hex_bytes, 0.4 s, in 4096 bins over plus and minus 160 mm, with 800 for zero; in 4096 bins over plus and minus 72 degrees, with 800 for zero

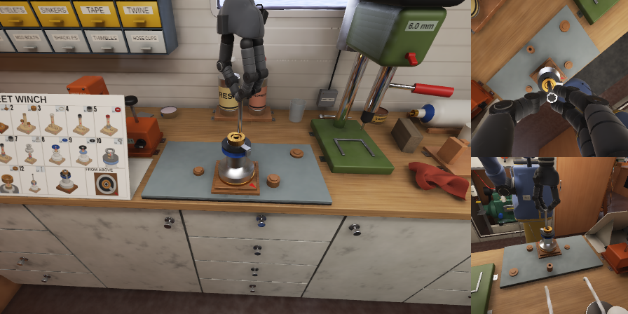R 9 196 494, 2 100 -1, 68 -2 -74, 8, tips 0 -15 176, 15 16 178, -15 14 178. Camera 500, 0 63 77, 100 0 0

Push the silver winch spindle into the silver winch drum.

78B814839800800800FFF800800800800800800800800800
